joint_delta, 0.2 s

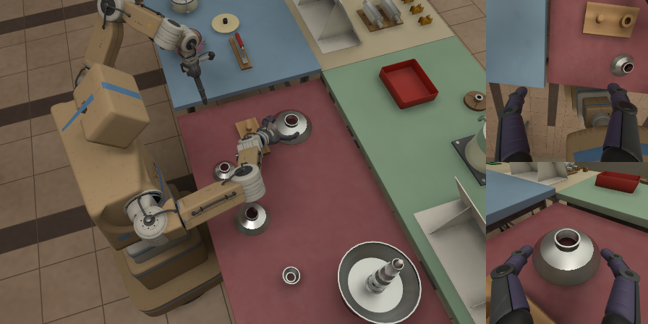R joints 97 6 -125 79 -12 -39 -140, 633 -18 830, 83 33 -45, 37 -93 0, 111, tips 0 -64 146, 0 64 146. L joints 146 19 -116 102 -73 45 -103, 374 187 1007, 2 0 -100, -3 -100 0, 126, tips 0 75 146, 0 -74 147. Torso joints 379. Base. Camera 98 -764 2153, 21 45 -87, 88 -47 -3

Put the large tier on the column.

R500503497500504502498499t500500500i500501500 B500500500
